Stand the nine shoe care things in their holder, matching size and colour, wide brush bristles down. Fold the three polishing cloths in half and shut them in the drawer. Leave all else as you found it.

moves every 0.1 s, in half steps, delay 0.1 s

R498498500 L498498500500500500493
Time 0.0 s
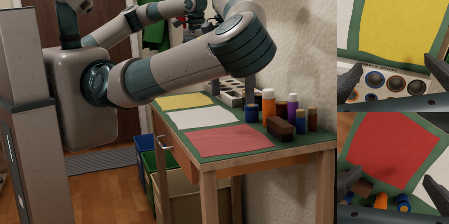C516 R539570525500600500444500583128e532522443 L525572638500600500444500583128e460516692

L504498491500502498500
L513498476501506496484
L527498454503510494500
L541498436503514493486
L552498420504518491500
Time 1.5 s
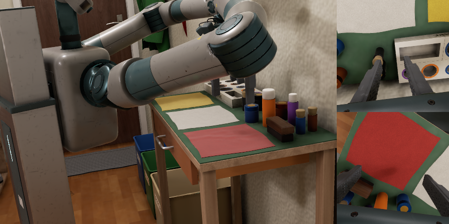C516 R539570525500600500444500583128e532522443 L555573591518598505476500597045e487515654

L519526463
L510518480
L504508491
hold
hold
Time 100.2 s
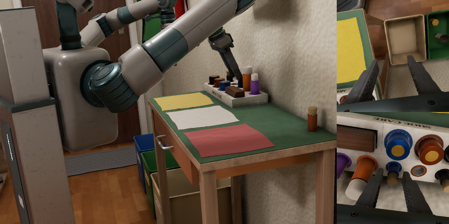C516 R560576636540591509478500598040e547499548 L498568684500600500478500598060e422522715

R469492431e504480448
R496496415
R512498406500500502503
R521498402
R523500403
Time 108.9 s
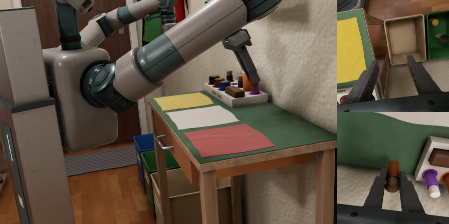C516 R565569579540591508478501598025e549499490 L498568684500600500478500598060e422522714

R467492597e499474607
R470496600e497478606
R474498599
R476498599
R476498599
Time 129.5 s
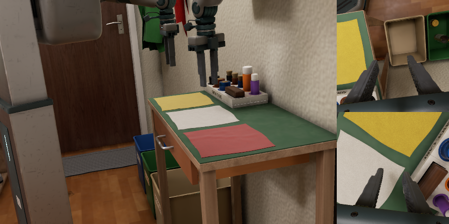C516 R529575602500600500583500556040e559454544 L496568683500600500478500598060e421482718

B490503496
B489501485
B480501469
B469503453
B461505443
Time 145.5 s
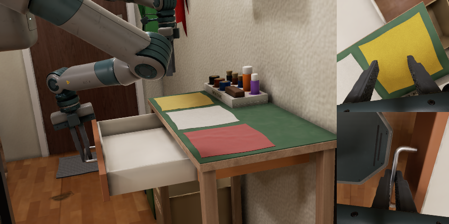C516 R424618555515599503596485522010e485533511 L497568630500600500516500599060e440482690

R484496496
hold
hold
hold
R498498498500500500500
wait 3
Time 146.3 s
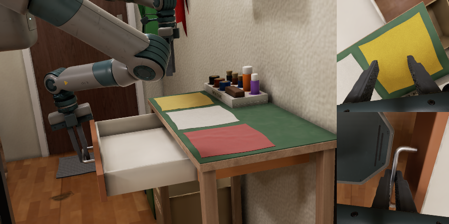C516 R423618555515599503596485523010e484534512 L497568630500600500516500599060e440482690

R498498498500500500514
hold
hold
hold
hold
hold
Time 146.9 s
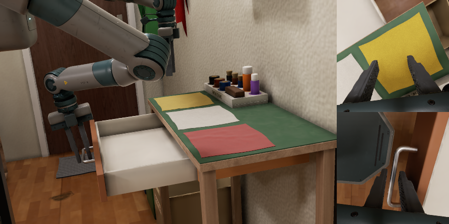C516 R423618555515599503596485523024e484534512 L497568630500600500516500599060e440482690

R496486499501502506500 L499500504500504500500
R492470498499502514500 L498502510500510500497
R492450498497502522500 L498504520500518500500
R497434497494502525500 L498506528500524500500
R504416501495500523500e545432482 L498508534500528498500
R513408505496500520503e546422488 L498508534500530498495
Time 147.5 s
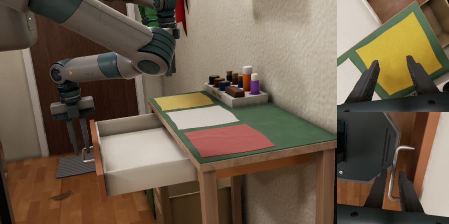C516 R422610554503600501598496521024e488528508 L497569633499600499525501597057e438482691

R535420518 L498508536500530498500
R558442534499500504504 L498508536502530500500
R580462547 L498508536502530500500
R590472555500500498503 L498508536502530500496
R594476558501500496500e522438501 L496508536500530500500
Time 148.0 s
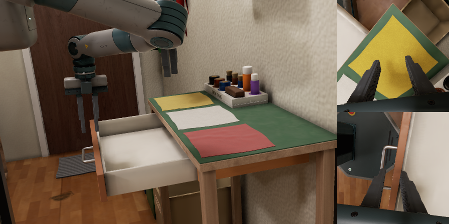C516 R431594560495600499598505522030e497512506 L497571642500600500547500588052e434482694

R594476558501500496503 L496508536500530500500
R594476558501500496500 L496508536500530500500
R594476558501500496503 L498510536500530498495
R594476558 L498510536500530498500
R594478558503500497500 L498508536502530498500
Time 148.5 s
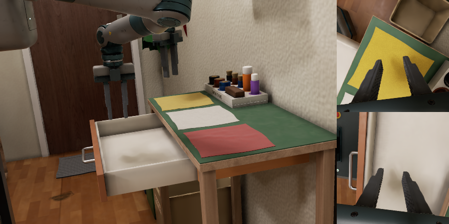C516 R453589573497600499598503522039e501500507 L497574651500600500567500574043e429482697

R593480560503500497500 L498508536502530500500
R593486560 L499508533500532500497
R593490562 L503512523500532500500e500500500
R593496562 L506514512500530500500
R590498563 L510516500500530500500
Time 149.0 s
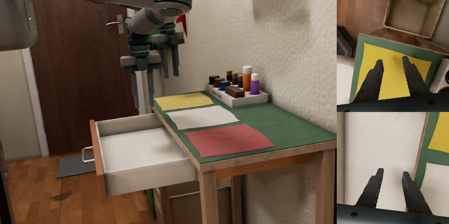C516 R475585587498600500598502522039e502494510 L497577659500600500583500556040e426483699

R590498563 L512518492500530498500
R593500562 L513520489500530498500
R590498563 L513520489502530500500
R590500563 L513524489502530500500
R587502561 L511532486500528500500
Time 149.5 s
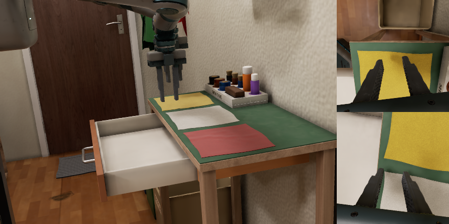C516 R496585602498600500598502522039e499494520 L500581658500600500594500535040e429485697

R566520546 L507542487
R542534530 L505548489500508498500
R517542514 L500544490
R505536505501500496500 L501532494e513516489
R500522500 L499516496
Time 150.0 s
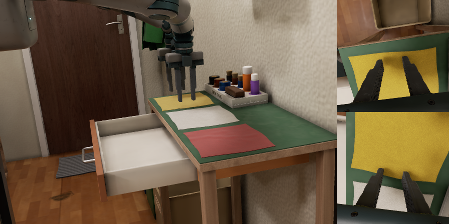C516 R510591611498600500598502522039e494498532 L502591656500600500598500522040e433490693

hold
hold
L498498498
hold
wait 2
L499498496
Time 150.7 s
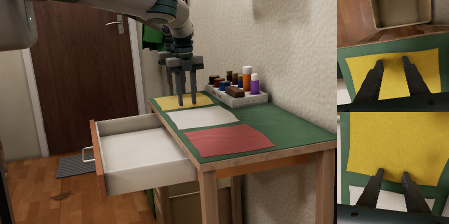C516 R510594612499600500598501522039e493500533 L502593656500600500598500522040e433490693

L499496494
hold
hold
L498498498
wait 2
R496502499 L498502500
R496508501 L496510499500500502500
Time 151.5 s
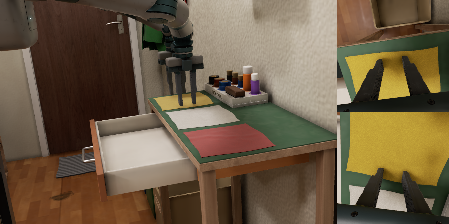C516 R510594612499600500598501522039e493500533 L502593655500600500598500522040e434491693

R495514503 L496516499
R498514502500498498500 L498516500
R498512500 L498512498
L498508498
L498508498
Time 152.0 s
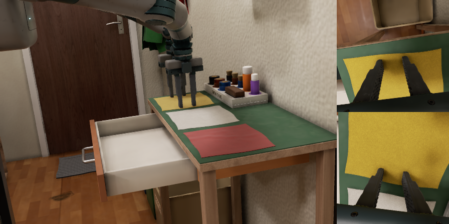C516 R510596612500600500598500522039e492501534 L502596655500600500598500522040e434492692

R498506498
L498506498
L498504498
hold
R498504500
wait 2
R498504500502500500497 L498502498500500500495
hold
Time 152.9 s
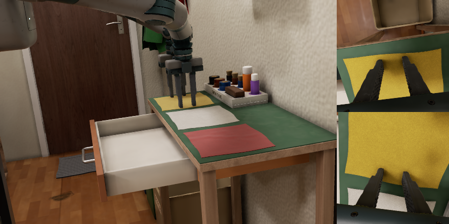C516 R510596612500600500598500522037e492501534 L502596655500600500597500522040e434492692

R498504498
hold
R498504498502500500494 L497504497498500500496
hold
L496502499
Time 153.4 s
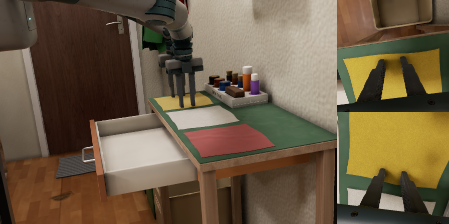C516 R510596612500600500598500522032e492501534 L502596655500600500597500522032e434492692

hold
R498504498500500500495 L496504499500500502495
hold
hold
hold
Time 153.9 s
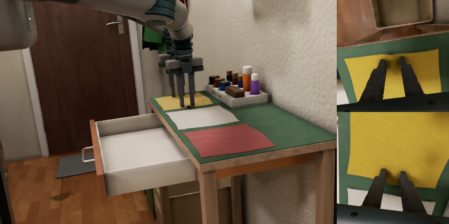C516 R510596613500600500598500522028e492501534 L502596655500600500597500522028e434492692

R497504497500500500495 L496504499500500500495
hold
hold
hold
R498504498500500500495 L496504499500500500495
hold
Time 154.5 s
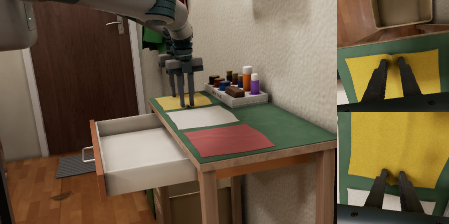C516 R510596613500600500598500522024e492501534 L502596655500600500597500522024e434492692

hold
hold
R498504498500500500495 L496504499500500502496
hold
hold
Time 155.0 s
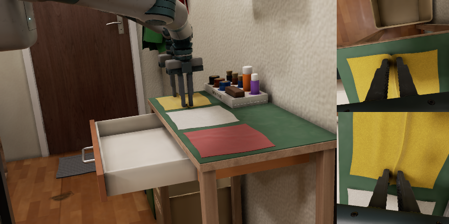C516 R510596613500600500598500522016e492501534 L502596655500600499597500522017e434492692

hold
R498506498502500500495 L496502499502500500495
hold
R497504495 L496504499
hold
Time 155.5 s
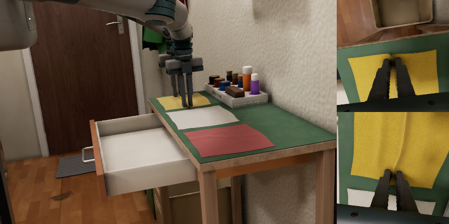C516 R510596613500600501598500522012e492501534 L502596655500600500597500522012e434492692

R497504495500498500496 L496504499500500500496
hold
R498506498
hold
R497504497500500502497 L496504499500500502497
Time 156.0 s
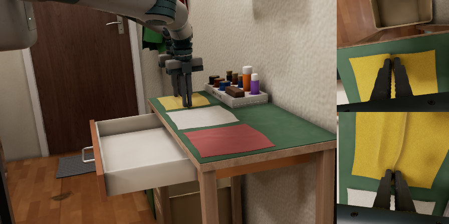C516 R510596613500600501597499522007e492501533 L502596655500600500598500522007e434492692

hold
hold
hold
R497506495
R497504495500500500500
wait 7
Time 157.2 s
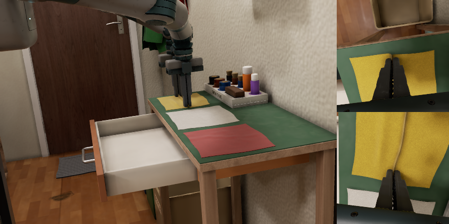C516 R510596613500600501597500522003e492501533 L502596655500600500598500522003e434492692

R497506495
hold
hold
R497504495
hold
hold
hold
hold
hold
hold
hold
R497506495
hold
R497504495
hold
hold
hold
hold
hold
hold
R497506495
hold
R497504495
hold
hold
hold
hold
hold
hold
R497506495
hold
R497504495
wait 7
R497506495
hold
hold
hold
R497496495 L496494499
R497486495 L496484499
R498470498 L498468498
R498454498 L498454498
R498446498 L498446498
R497444497 L498444498
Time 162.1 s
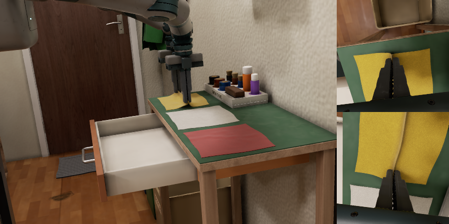C516 R510590613500600501597500522003e493498532 L502591656499600500598501522003e433490693

R498444498 L498442498
R498444498 L498442500
R498444498 L497444497
R498444498 L498444498
R498448498 L498448498e502474502
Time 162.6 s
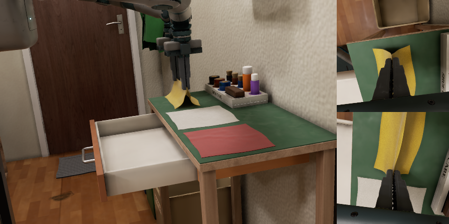C516 R510578613500600501597500522003e496491531 L502578655500600500597501522003e431485695

R498454498 L498454498e502474502
R498466498 L498464498
R498474498 L498474498
R498486498
hold
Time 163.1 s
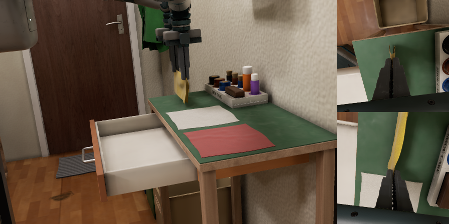C516 R510570613500600501597500522003e497486530 L502570655499600500597501522003e431480696

hold
hold
hold
hold
hold
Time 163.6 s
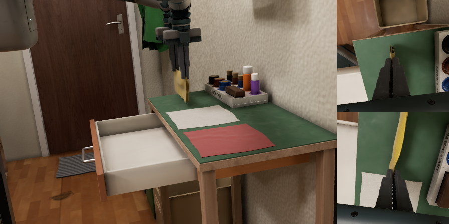C516 R510570613500600501597500522003e497485530 L502570655499600500597501522003e431479696

hold
hold
hold
hold
hold
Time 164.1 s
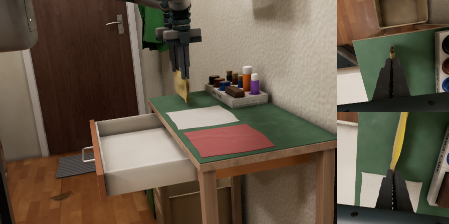C516 R510570613500600501597500522003e497485530 L502570655499600500598501522003e431479696

hold
hold
hold
R494498488 L494496490
R488496479 L490496481500500498500
R483496465 L483496467
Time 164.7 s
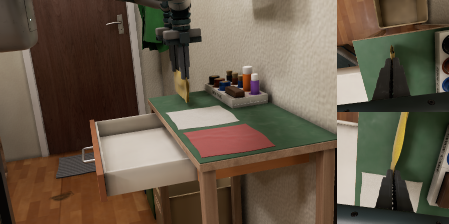C516 R510570612500600501597500522003e498485529 L501570655499600500598501522003e431479696

R479496458500500498500 L479498458
R474498451 L474498451500500498500
R471498448 L473498447
R472498444 L471498446500500498500
R472498444498500498500 L471498446500500498500
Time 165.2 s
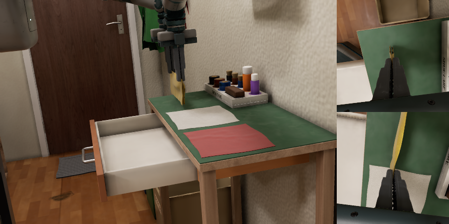C516 R505569604501600501597499522003e501484520 L497570646501600500597499522003e431480696

R472500444 L471498446
R471500446 L471498446500500498500
R471498446 L471498446
R471498446500500500500 L471498446500500498500
R471498446 L471500446e520504486
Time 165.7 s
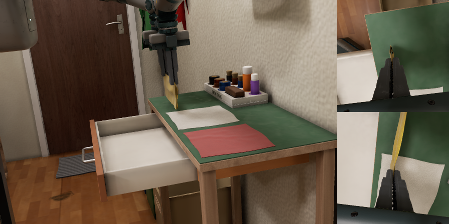C516 R499570592502600501597498522003e504483509 L491570635503600501597497522003e433481695

R471500446500500498500 L469500448500500498500e520502486
R466502451 L465502453500500498500
R460508458498500498500 L462508459500500498500
R457512466499500496500 L457512466501500496500
R455516471 L455516471501500496500
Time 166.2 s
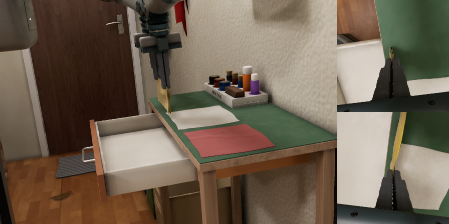C516 R492570581504600501597496522003e505483500 L483571624504600501597496522003e436482692

R460524477501500496500 L458524478501500496500
R467532482501500496500 L467532482501500496500
R478544489 L480542489
R489550493500500498500 L489550493500500498500
R495556497500500498500 L495556497500500498500
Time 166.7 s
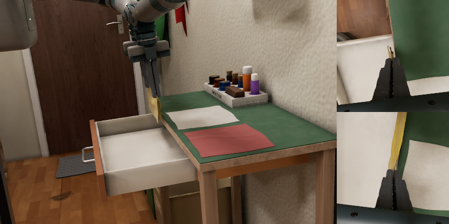C516 R484577577507600501597493522003e505487499 L476577619507600502597492522003e436487692

R497556497e493534505 L497558497
R497556497501500496500e492532506 L498556498501500496500
R497556497 L497554497
R495556497 L493556496501500496500
R491554496502500498500 L491554496
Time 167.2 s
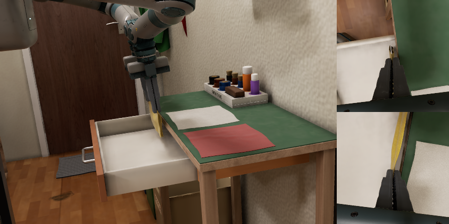C516 R483590576509600501597491522003e503495500 L475590619509600502597491522003e435495690

R483548494503500495500 L483548494501500494500e498530491
R471544491502500492500 L473542492501500494500
R461538489502500492500 L463538490502500492500
R459536489502500492500 L459538489502500492500
R458536488502500492500 L458536488502500492500
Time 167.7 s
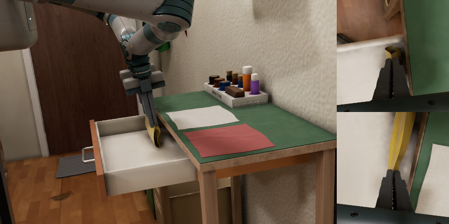C516 R479601575513599502597487522003e501504501 L471602618513599503597487522003e434503689

R458536488502500492500 L458536488502500492500
R458536488504500493500 L458536488502500492500
R458536486503500495500 L458536488502500492500
R456534488501500494500 L456534488501500494500
R456534488501500494500e482534514 L456534488501500494500
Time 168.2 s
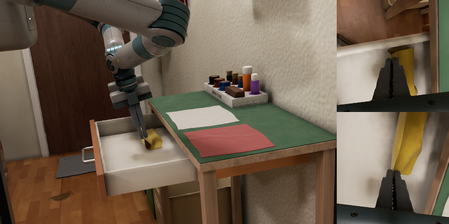C516 R470610573518598504596481522003e497513503 L461610616519598504596481522003e429512689

R458532488 L459532489
R465528490501500496500 L465528490501500496500
R473520492 L473520492
R481512494 L479514493502500498500
R489506495
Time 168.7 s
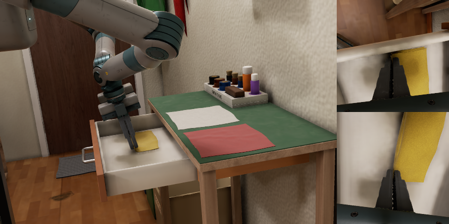C516 R461617571521598504595478521003e493520505 L453617614522598504595478522003e424519688

hold
hold
R498498498
hold
R498498498500500498531 L498498500500500500531
hold
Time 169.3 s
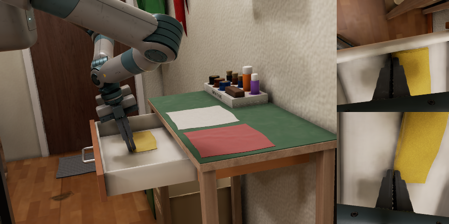C516 R460618571521598504595478522003e493522505 L452618614522597505595477522003e424520687

hold
hold
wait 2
R497490497 L497488497
R493478496 L493478496e505488503
R491462496502498500500 L489462495e505482505
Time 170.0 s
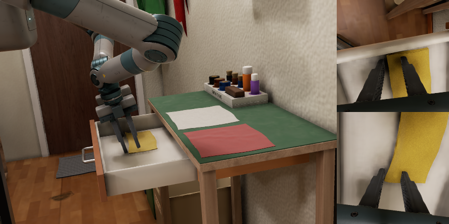C516 R460618571522597504595477522034e493522506 L451618614522597505595478522034e424520687

R487452495502498502500 L487452495e506478508
R489444493501500506500 L489442493499498504500
R492440492498500510500 L494440492498500508500
R498442491498500510500 L496442491498500510500
R500450492498500510500 L500450492498500510500
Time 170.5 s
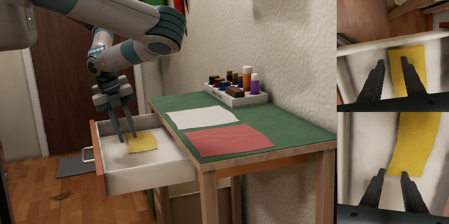C516 R458607570519598505596480522034e496516504 L449608613520598504595480522034e425515689

R499460494498500508500 L499460494498500508500
R499472496499500506500 L499472496498500508500
R498484498 L498484498
hold
hold
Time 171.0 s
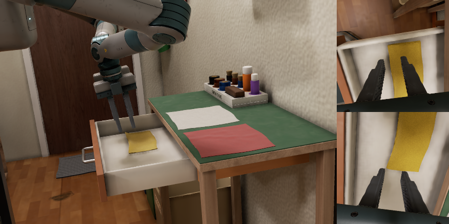C516 R458599569514599504596486522034e498510502 L449599612514599503596486522034e428510690

L498498498
hold
R501498496 L501496496
R510490490499500504500 L508490490500500502500
R523482481499500506503 L523480481499500504503
R542470467496500509500e524450450 L540468466498500510500
R555460457495500511500 L553458455497500512500
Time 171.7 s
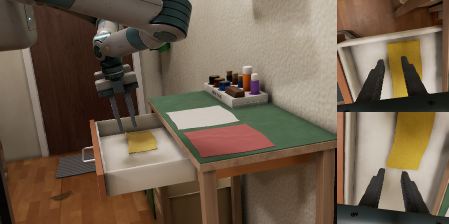C516 R459598568512599503597488522037e499508500 L451598611513599503597487522037e430509689

R565452449495500513500 L563450449497500514503
R568452444496502516503 L566450445496500516500
R571460440497502512500 L571458440497500512500e578464444
R572472436498500508500 L572470434498500508500e576476437
R573484430 L573482430e569490430
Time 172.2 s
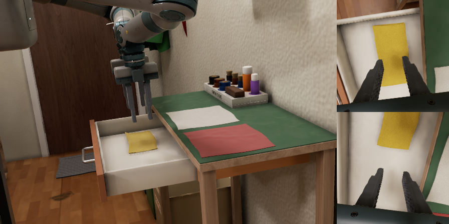C516 R474588556502600500598498522040e504495482 L465588600502600500597498523040e446502680

R574492427500500502500 L574490428
R576496425 L576496427500500500500
R574500425 L576498427
R574500427 L576498425
R576498427e484476433 L574498426
